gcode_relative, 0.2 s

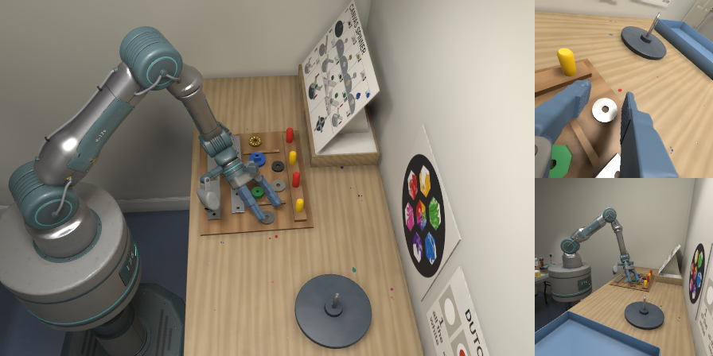R 536 108 54, 52 -62 -58, -72 -69 8, 51. Base. Camera 547 -657 1260, 0 60 -80, 100 0 0

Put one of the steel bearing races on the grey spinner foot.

G91 G1 X0.6 Y-0.3 Z-11.5
